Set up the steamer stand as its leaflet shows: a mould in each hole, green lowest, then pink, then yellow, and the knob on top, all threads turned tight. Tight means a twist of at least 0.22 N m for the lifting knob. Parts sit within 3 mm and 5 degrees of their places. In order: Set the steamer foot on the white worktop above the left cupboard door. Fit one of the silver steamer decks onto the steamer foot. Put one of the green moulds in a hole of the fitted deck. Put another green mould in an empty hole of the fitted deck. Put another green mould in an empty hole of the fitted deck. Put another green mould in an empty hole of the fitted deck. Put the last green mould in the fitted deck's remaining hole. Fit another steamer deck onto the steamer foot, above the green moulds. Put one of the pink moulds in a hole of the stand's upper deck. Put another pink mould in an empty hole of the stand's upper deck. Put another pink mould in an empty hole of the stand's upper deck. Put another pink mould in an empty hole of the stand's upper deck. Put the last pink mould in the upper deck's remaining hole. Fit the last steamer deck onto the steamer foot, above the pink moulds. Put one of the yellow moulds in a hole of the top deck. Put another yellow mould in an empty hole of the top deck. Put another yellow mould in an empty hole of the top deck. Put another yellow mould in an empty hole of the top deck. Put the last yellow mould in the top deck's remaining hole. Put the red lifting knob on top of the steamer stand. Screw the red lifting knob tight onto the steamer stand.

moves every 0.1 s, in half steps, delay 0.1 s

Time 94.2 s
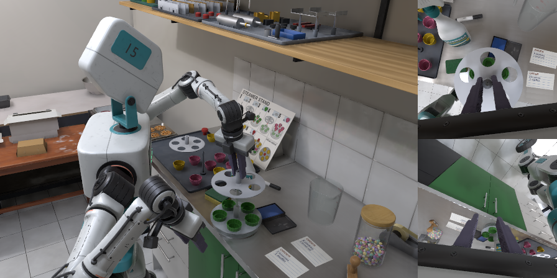C525 R496668440530586541420499560044e427662390 L532667525518596521576500435022e490602580

L500574500e513524500
L499572498e513526500
L499566498e513526500
L500548500e511520499
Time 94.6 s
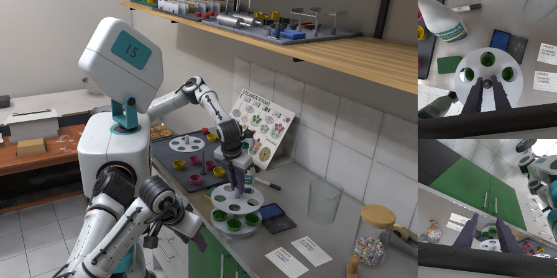C525 R496668440529587541420499560044e427662390 L532683525518596521576500435022e493607580

L500528500500500500523e506512499
L498512501
hold
L500500500
